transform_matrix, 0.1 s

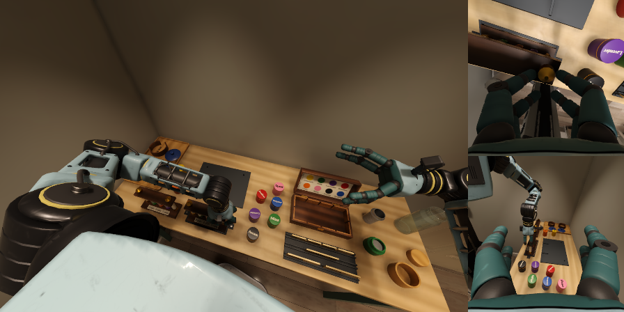R 446 -113 410, -26 96 -12, 95 28 15, 112, tips 19 -66 131, 19 66 131, -19 66 131, -19 -66 131. L 276 170 125, 0 0 -100, 46 -89 0, 28, tips 18 22 131, 19 -22 131, -19 -16 129, -19 16 129. Base. Camera 121 36 747, 56 30 -78, 47 -88 0
right matrix: -0.174 0.950 -0.259 0.446 0.077 0.276 0.958 -0.113 0.982 0.146 -0.121 0.410; gripper: 0.112; thumb: 0.019 -0.066 0.131; index: 0.019 0.066 0.131; middle: -0.019 0.066 0.131; ring: -0.019 -0.066 0.131
left matrix: 0.886 0.463 -0.002 0.276 0.463 -0.886 0.002 0.170 -0.001 -0.003 -1.000 0.125; gripper: 0.028; thumb: 0.018 0.022 0.131; index: 0.019 -0.022 0.131; middle: -0.019 -0.016 0.129; ring: -0.019 0.016 0.129
base: 0.000 0.000 0.000

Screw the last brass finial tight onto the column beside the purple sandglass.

right matrix: -0.173 0.950 -0.259 0.446 0.077 0.276 0.958 -0.113 0.982 0.145 -0.121 0.410
left matrix: 0.770 0.638 -0.004 0.278 0.638 -0.770 0.002 0.166 -0.002 -0.004 -1.000 0.125; thumb: 0.018 0.023 0.131; middle: -0.019 -0.022 0.131; ring: -0.019 0.021 0.131
